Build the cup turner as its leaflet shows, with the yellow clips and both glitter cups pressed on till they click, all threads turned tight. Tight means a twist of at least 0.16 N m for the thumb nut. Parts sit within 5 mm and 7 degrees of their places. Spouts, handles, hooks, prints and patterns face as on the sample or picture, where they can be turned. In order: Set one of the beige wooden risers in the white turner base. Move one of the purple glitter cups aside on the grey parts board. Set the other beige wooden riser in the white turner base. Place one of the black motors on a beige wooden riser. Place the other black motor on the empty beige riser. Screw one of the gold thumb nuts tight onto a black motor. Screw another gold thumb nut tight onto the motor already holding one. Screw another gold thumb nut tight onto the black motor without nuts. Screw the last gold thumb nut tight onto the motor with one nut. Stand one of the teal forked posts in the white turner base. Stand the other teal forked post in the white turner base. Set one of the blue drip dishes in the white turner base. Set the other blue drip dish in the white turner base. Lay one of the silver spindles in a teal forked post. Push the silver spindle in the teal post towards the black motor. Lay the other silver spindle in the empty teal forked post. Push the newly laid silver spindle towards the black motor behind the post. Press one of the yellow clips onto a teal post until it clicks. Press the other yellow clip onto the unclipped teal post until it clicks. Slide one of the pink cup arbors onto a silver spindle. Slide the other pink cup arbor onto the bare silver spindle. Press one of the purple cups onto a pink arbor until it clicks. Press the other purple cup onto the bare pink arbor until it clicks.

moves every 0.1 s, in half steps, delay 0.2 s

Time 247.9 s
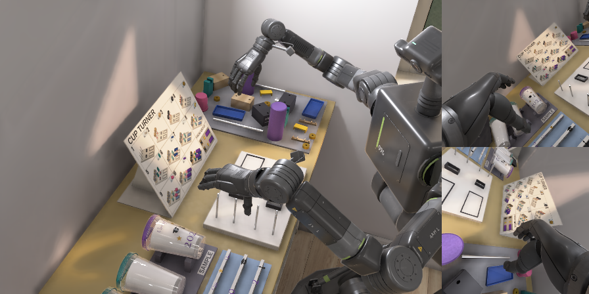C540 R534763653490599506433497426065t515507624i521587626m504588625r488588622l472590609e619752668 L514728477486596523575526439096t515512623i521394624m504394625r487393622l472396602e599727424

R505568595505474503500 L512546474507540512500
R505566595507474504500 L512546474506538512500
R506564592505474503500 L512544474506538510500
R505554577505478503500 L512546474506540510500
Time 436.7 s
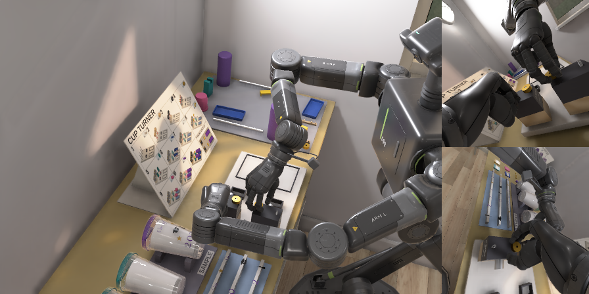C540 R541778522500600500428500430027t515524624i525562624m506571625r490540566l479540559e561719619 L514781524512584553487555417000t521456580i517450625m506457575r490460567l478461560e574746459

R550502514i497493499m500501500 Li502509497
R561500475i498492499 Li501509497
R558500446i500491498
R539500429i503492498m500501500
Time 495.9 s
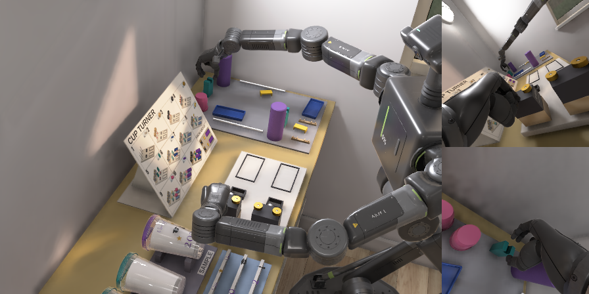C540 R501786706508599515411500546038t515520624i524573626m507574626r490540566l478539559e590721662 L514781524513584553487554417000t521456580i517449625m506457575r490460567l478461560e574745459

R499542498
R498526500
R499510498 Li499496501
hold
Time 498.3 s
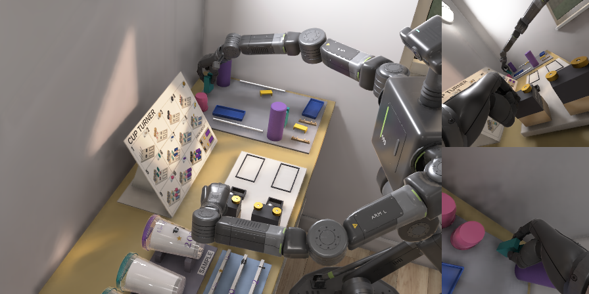C540 R501788706508598516411500545017t515530624i521562626m509562625r490541558l479540552e589723661 L514781524513584553487555417000t521456580i517449625m506457575r490460567l478461560e574746459

R514424421500474500500t503534485i497482493m497483492r500502499l500501499
R518456397498466500500t505532486i496484494
R521488384499462498500t506531487i497485494
R520502379499460498500m498484492
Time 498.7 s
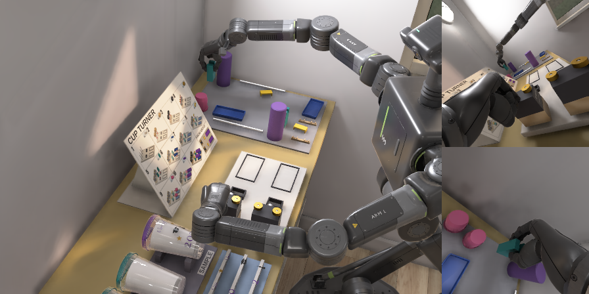C540 R503771696505598517406499535017t512529624i525561626m507563626r490542556l478542551e598713667 L514781524513584553487555417000t521456580i517450625m506457575r490460567l478461560e574746459

R520508377500460498500
R520510377500460500500 Li499496501
R521512375498460500500t507533486i496484494
R522512378498460500500e507500504
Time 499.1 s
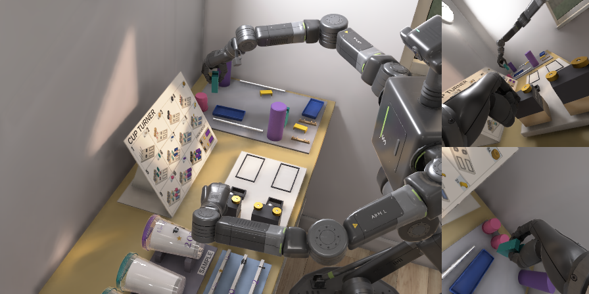C540 R507771673502598518400500510018t513529624i525561626m506563625r490543556l478542551e606713672 L514781524513584553487554417000t521456580i517450625m506457575r490460567l478461560e574746459

R522512378498460500500t507535485i496483493m500483492e500498500 Li499497500
R522512380500460500500e496496499
R519512381498460500500t507536484i498481492e489498495
R520510379499460498500
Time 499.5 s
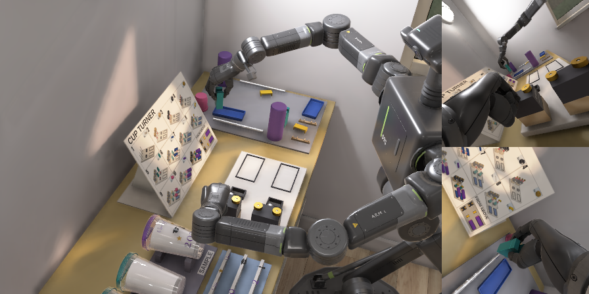C540 R511773650497598518401499484018t514529624i523562626m507562625r490543556l478542551e609713673 L514781524513584553487554417000t521456580i517449625m506457575r490460567l478461560e574745459

R520508379499460498500
R522510380500460500500t506535485i496483493
R522510380500460500500
R520510379500460500500e461496481
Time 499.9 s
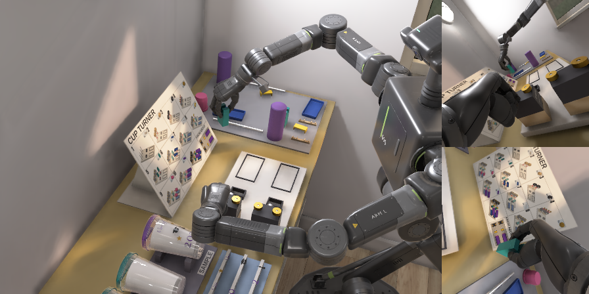C540 R515775627493598516409500458017t514529624i526561625m508562625r490543556l478542551e606713671 L514781524513584553487554417000t521456580i517450625m506457575r490460567l478461560e574746459

R520512379498460500500t507534486i496484494e454494475
R519510381500462500500e449492470 Li499496501
R521510382500462500500
R522510380500460500500
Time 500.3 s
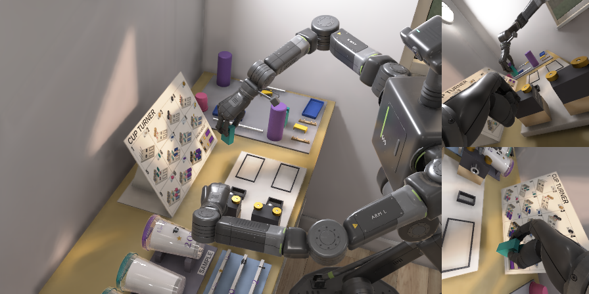C540 R519777604488598514423500436018t515529624i525561626m508562625r490543556l478542551e598713667 L514781524513584553487555417000t521456580i517450625m506457575r490460567l478461560e574746459

R521512384498460500500 Li499498500
R519510381498460500500
R519510383500462500500e437498442 Li500499500
R519510383500462500500 Li500499500
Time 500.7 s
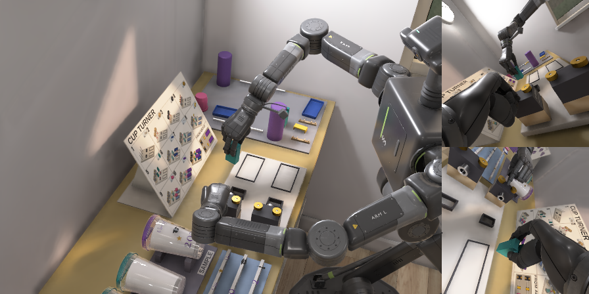C540 R523779581485598510442500418018t516529624i525561626m508562625r490543556l478542551e588713660 L514781524513584553487555417000t521456580i517449625m506457575r490460567l478461560e574746459

R517516401500468500500
R511526433498476500500
R506528464
R503518488500494500500
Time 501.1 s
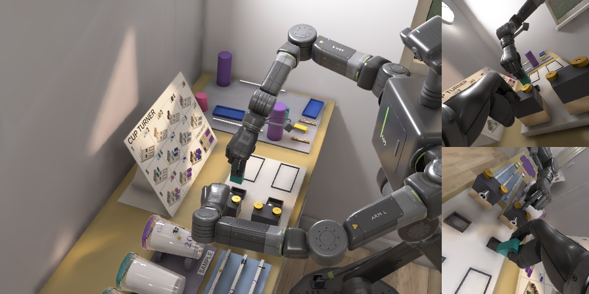C540 R527782561483598507463500407018t516529624i525561626m508562625r490543556l478542551e576713649 L514781524513584553487555417000t521456580i517450625m506457575r490460567l478461560e574746459

Rt506533486m497484493
R500500502500500500500
hold
Rt505534485i496482493m500486493 Li499498500
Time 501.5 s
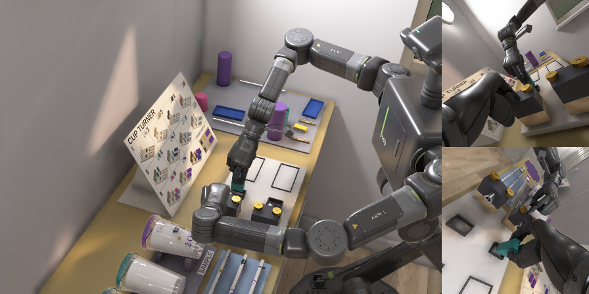C540 R527785558483598506467500406018t516529624i525561626m506562625r490543556l478542551e574716646 L514781524513584553487555417000t521456580i517450625m506457575r490460567l478461560e574746459

hold
hold
R498500501
hold
